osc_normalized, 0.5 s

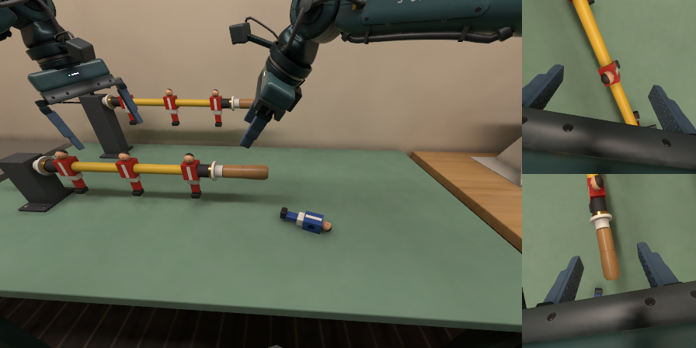R 499 55 229, 22 50 -84, 97 1 26, 70. L 500 350 219, 5 -21 -98, -80 58 -17, 110. Base. Head 4 33. Camera 118 6 372, 83 5 -55, 7 -100 0

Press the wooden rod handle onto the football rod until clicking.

done
